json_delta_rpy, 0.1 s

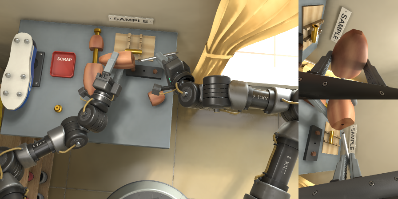R 634 -162 179, 80 30 -52, 50 13 86, 9. L 661 -30 146, 84 -55 -3, 16 19 97, 70. Base. Camera 255 -38 1286, 22 -6 -97, -20 -98 1

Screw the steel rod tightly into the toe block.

{"right": {"position": {"x": 1.7, "y": 3.0, "z": -1.0}, "rotation": {"roll": -0.5, "pitch": -0.3, "yaw": -1.2}, "grip": 0.00}, "left": {"grip": 0.55}}
